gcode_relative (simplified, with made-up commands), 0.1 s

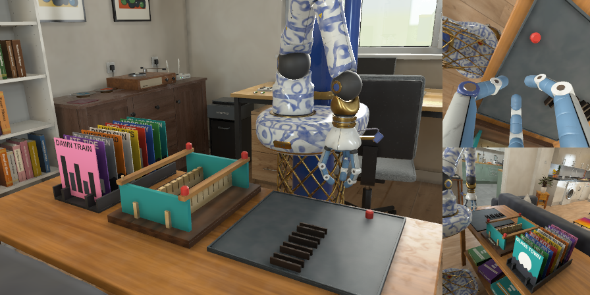R 315 247 102, 0 0 -100, 100 1 0, 30, tips 0 -23 146, 20 12 146, -20 11 146. Base. Camera 1284 512 502, -79 -53 -30, -54 84 -4

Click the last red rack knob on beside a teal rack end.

G91 G1 X-0.6 Y19.0 Z-10.1 A0.0 B0.0 C0.0 S30.7
